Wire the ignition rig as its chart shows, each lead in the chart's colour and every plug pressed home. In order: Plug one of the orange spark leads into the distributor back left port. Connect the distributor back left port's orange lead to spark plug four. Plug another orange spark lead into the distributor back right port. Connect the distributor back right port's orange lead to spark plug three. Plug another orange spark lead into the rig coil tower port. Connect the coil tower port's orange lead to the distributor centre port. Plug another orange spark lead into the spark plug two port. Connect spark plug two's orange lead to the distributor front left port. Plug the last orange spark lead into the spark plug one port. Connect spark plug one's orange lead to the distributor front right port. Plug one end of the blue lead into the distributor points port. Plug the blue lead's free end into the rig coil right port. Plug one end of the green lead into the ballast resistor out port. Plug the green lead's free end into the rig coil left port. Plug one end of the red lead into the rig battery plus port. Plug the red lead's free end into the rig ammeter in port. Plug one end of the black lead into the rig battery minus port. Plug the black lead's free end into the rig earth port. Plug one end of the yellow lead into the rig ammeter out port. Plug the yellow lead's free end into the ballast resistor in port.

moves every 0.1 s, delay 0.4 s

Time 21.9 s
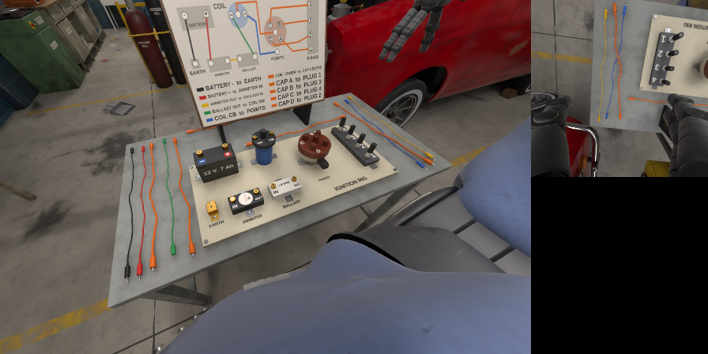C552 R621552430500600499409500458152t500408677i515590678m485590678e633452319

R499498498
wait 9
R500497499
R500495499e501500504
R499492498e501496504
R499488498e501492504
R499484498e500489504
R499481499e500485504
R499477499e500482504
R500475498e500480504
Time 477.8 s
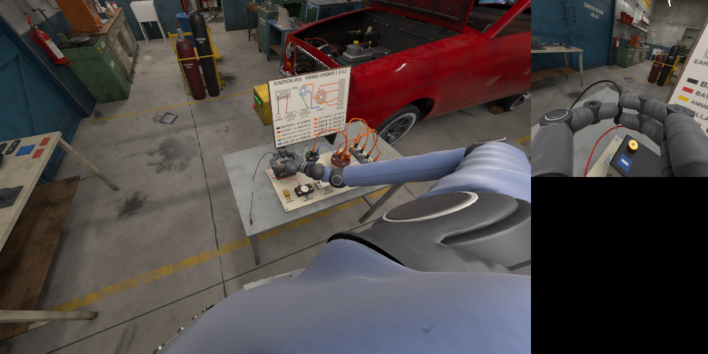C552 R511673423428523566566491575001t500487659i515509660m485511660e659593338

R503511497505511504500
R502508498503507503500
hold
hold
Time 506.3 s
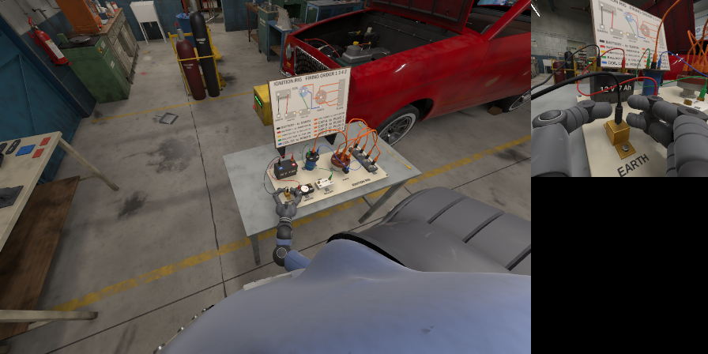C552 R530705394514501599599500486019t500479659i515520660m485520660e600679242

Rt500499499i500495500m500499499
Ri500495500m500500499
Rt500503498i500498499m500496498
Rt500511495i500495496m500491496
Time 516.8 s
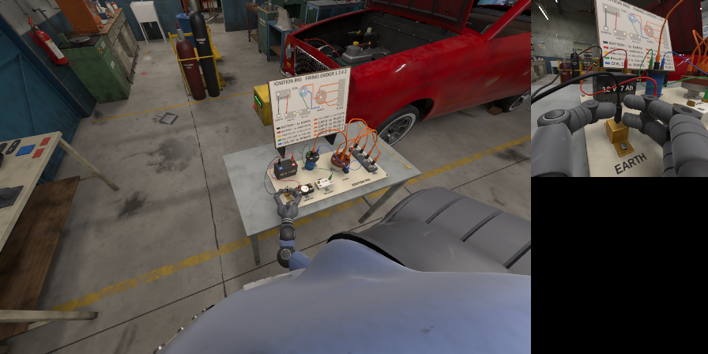C552 R530705393509500600600500491008t500484659i515514660m485514660e605677242

Rt500504498i500499499m500497498
Rt500505498m500496498
hold
Rt500506497i500497498m500495497
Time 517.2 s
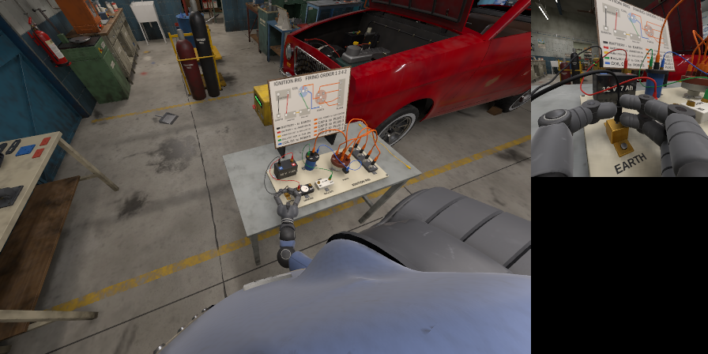C552 R530705393509500600600500491004t500484659i515509660m485512661e605677242

Ri500496498m500494497
hold
Rt500507496i500495498m500493497
hold
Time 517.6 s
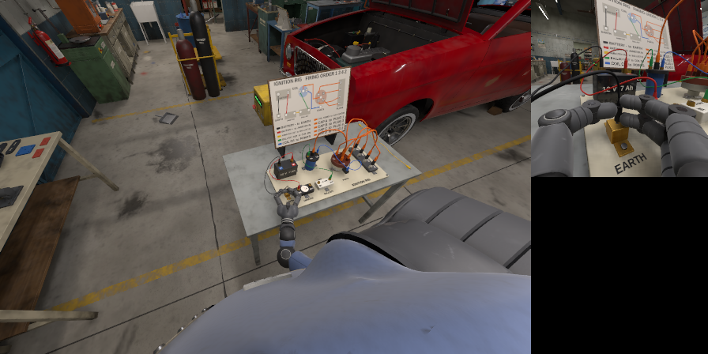C552 R530705393509500600600500491003t500485659i515510659m485512661e605677242

hold
Rt500509495i500494497m500492496
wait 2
Rt500510494i500493496m500491495
hold
Rt500511494i500492496m500490495
hold
Rt500512493i500491495m500489494
hold
R499500499t500513492
R499502498
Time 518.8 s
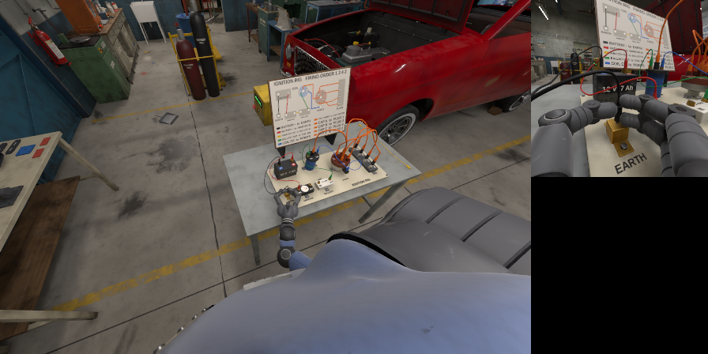C552 R530705393509500600600500491003t500485659i515509660m485512661e605677242

R499504498t500514491i500490494m500488493
R500506498
R500506498
R499507498t500515490i500489493m500487493
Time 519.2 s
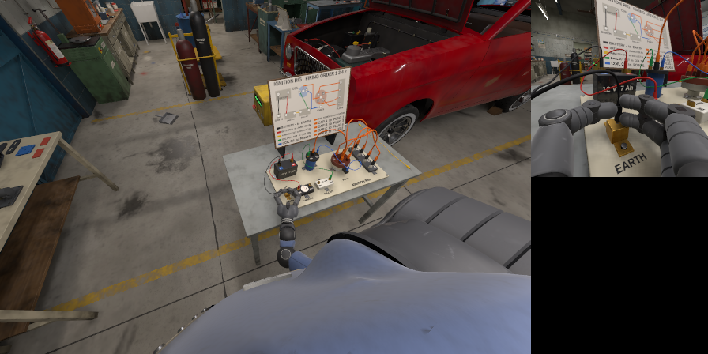C552 R530705393509500600600500491003t500485659i515509660m485512661e605677242

R499507498
R499507498t500516489m500486492
R499508498
Rt500517488i500488492m500485491
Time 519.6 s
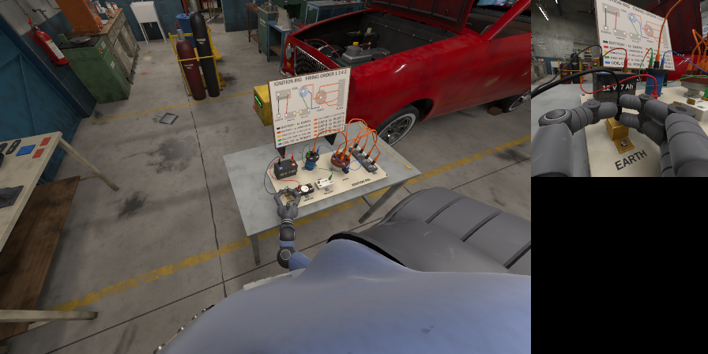C552 R530706393509500600600501491003t500485659i515509660m485511661e604678242

hold
hold
hold
R500508498
hold
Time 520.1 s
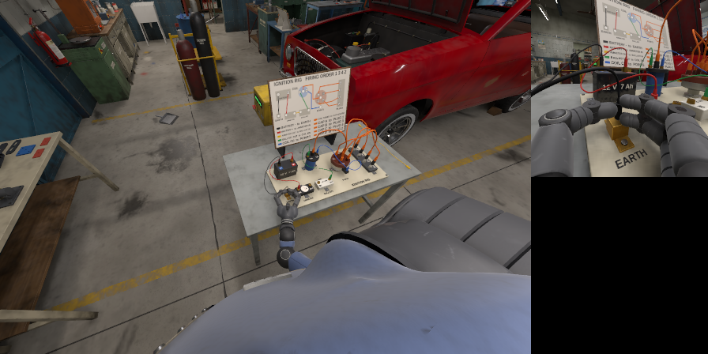C551 R530707394509500600600500491003t500485659i515509660m485511661e604678243

hold
R499503498t500509495i500493497m500492496
R499499498t500500499i500499500m500499500
R500498499500500500500t500498500i500502500m500502500e504498502
R500498499t500497500i500503500m500503500
R499495499t500496500i500505500m500505500
R498491499t500494500i500508500m500509500
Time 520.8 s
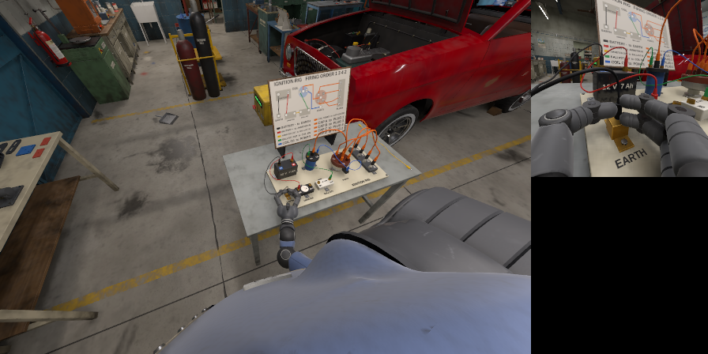C552 R530707393509500600600500491003t500485660i515509660m485511661e604678243

R499492500t500497499
Rm500503499
hold
Rt500501500
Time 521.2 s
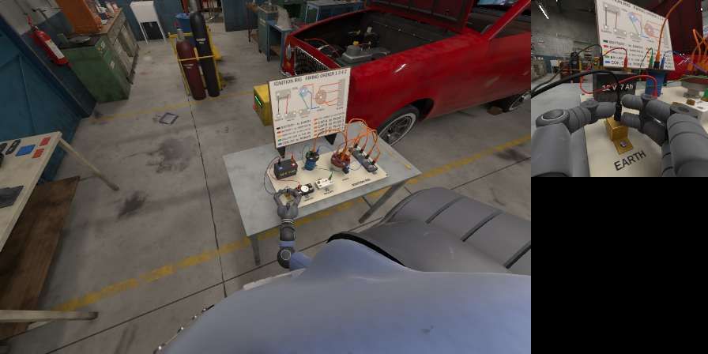C552 R530706393509500600600500491010t500481659i515513660m485514661e605677242

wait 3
Rt500505500i500495500m500495500
R499500499
Rt500505500i500495500m500495500
Rt500504500i500495500m500495500
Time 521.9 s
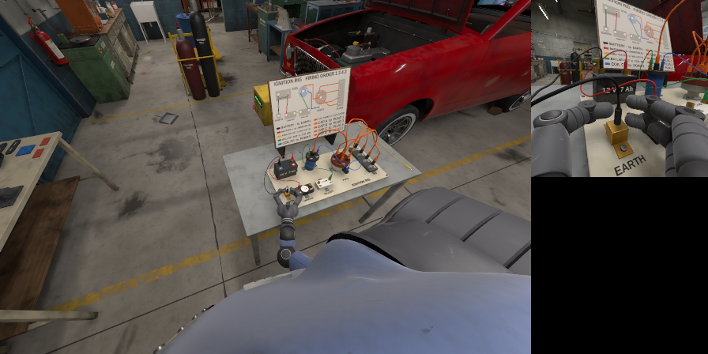C552 R530704393509500600600500491017t500480659i515518660m485519660e605677242

R500499499t500503500i500495500m500495500
Rt500498500i500495500m500495500
Rt500502498i500498499m500498499
Rt500509494i500495496m500494496
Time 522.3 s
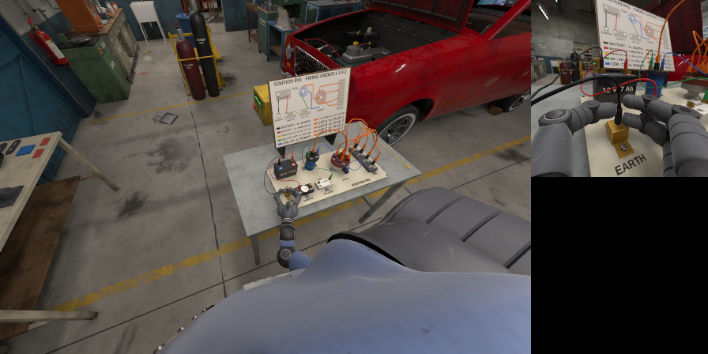C552 R530705393509500600600500491006t500485659i515513660m485514660e605677242

Rt500516490i500491493m500490493
Rt500517489i500490494m500487492
Rt500517489m500485491
Ri500495499m500483491
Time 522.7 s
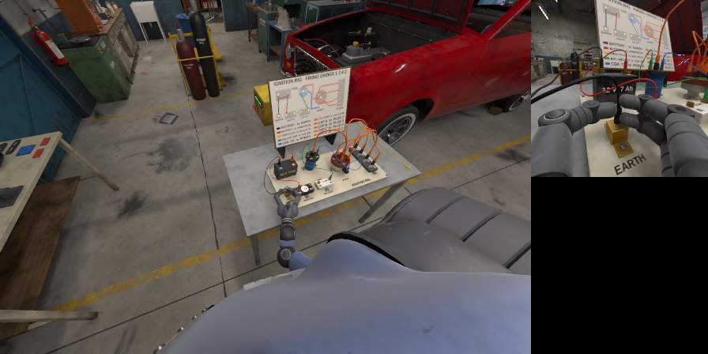C552 R530705393509500600600500491003t500485659i515509660m485512661e605677242

hold
Rt500517489m500482491
Ri500496498
hold
hold
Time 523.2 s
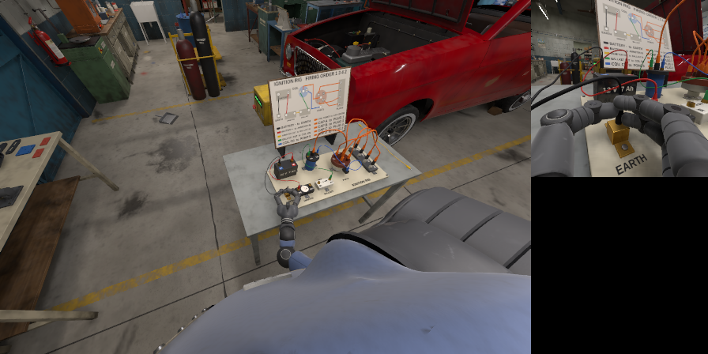C552 R530705393509500600600500491000t500487659i515500655m485514661e605677242

R501501499
R501503499
R501505499
R501506498t500518488i500495497m500481489
R501507498
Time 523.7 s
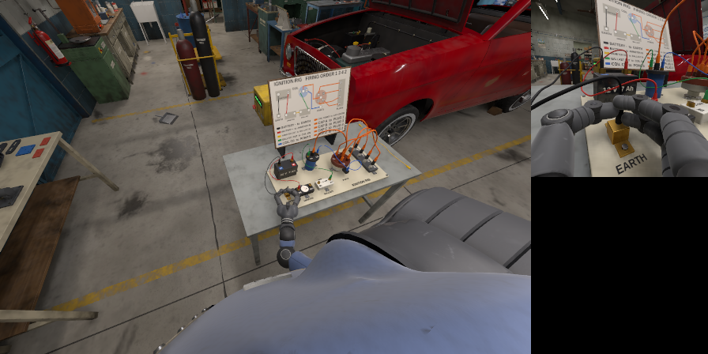C552 R530705393509500600600500491000t500488659i515500656m485514662e605677242

R501507497
hold
R500505497
hold
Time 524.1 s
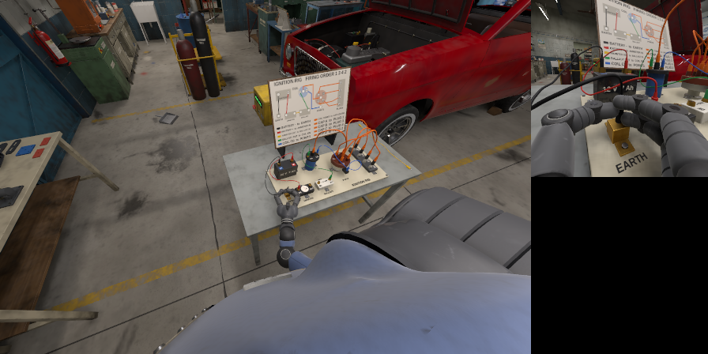C552 R530706393509500600600500491000t500488659i515500656m485513662e605677243

hold
R501504497
hold
hold
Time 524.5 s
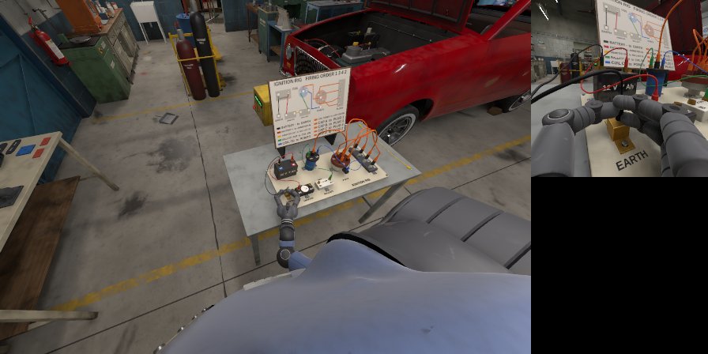C552 R530707393509500600600500491000t500488660i515500656m485513662e604678243

R500501498t500509494i500497498m500490495
R500499498t500499500i500499500m500499500
R500498499t500498500i500502500m500501500
Rt500497500i500503500m500503500
Rt500497500i500505500m500505500
R499499499501500499500t500493499i500512501m500509499
R499498499505501495500t500492499i500515503m500511499
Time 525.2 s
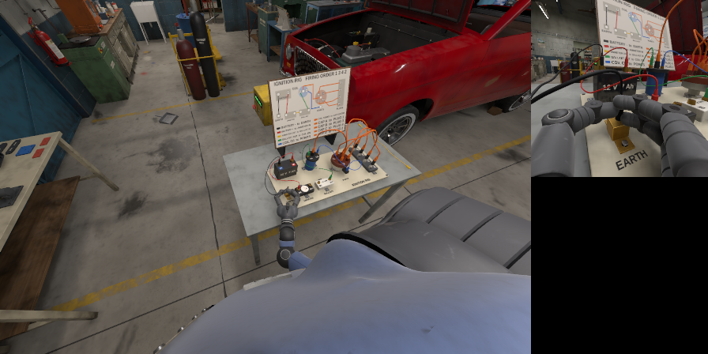C552 R530706393509500600600500491000t500487660i515500656m485513662e604678242

R499498499509501491500t500495499i500513503m500509498
R499498499507501493500m500503499
Rt500501500i500504502m500497500
Rt500501500i500502501m500495500
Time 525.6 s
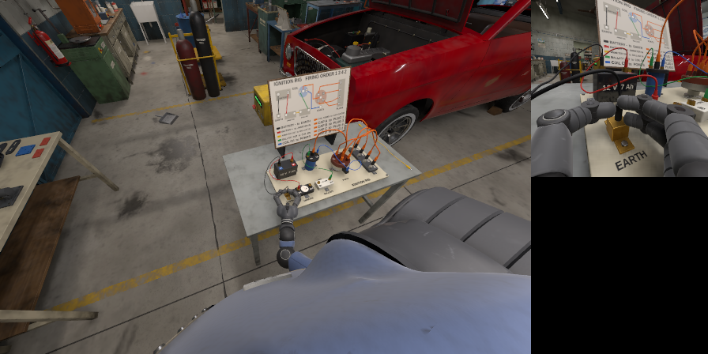C552 R530706393509499600600499491010t500481660i515508657m485519661e604678242

hold
hold
hold
hold
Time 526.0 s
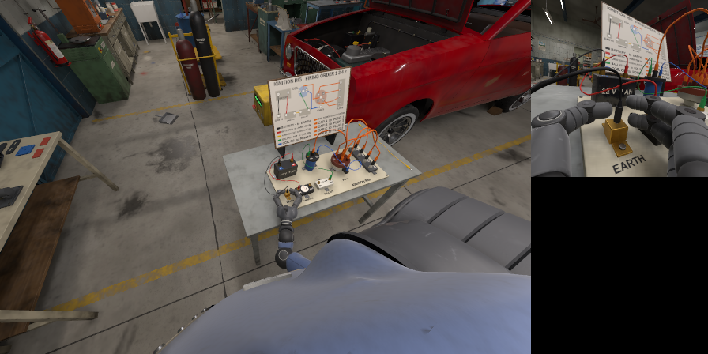C552 R530706393510491599599492490020t500478659i515519660m485523660e602679243

Rt500505500i500495500m500495500
hold
Ri500495500m500495500
Rt500504500i500495500m500495500
Ri500495500m500495500
Rt500504500i500495500m500495500
